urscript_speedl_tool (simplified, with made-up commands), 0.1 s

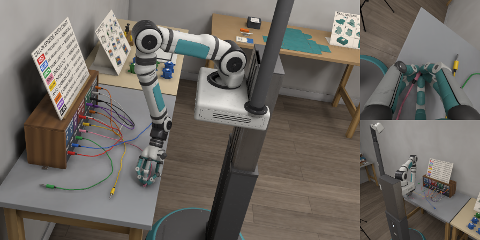R 8 1144 1248, -16 75 -64, -86 20 46, 14, tips 0 -15 145, 13 -4 144, 8 11 144, -7 15 145, -14 -8 145. Camera 1169, 7 55 83, 99 -13 0

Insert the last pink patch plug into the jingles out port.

speedl(in_tool([0.058, 0.018, -0.053, -0.03, 0.00, 0.04]), a=5)
rq_move(243)
set_thumb([0.000, 0.035, -0.023])
set_index([-0.038, 0.011, -0.020])
set_middle([-0.021, -0.027, -0.016])
set_ring([0.024, -0.030, -0.020])
set_little([0.033, 0.013, -0.019])
